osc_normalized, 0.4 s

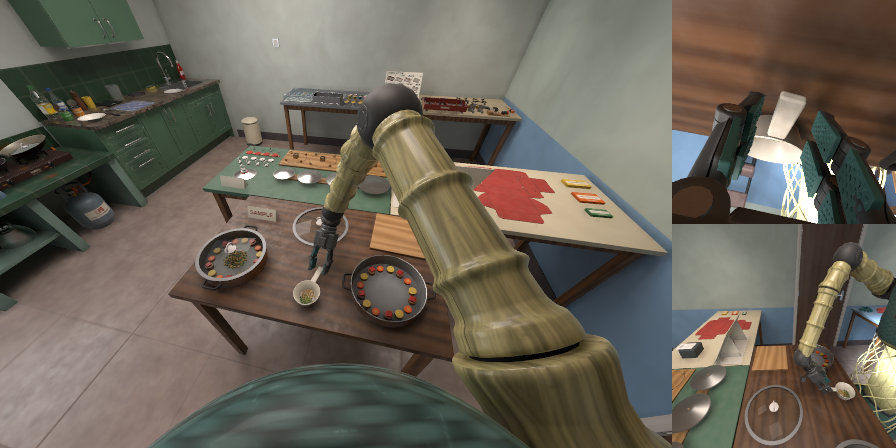R 659 40 63, -56 27 -79, -44 -90 1, 46. Camera 133 -4 802, 72 -3 -69, -4 -100 0

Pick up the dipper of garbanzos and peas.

[-0.092, 0.045, -0.146, 0.000, 0.002, -0.019, 0.18]
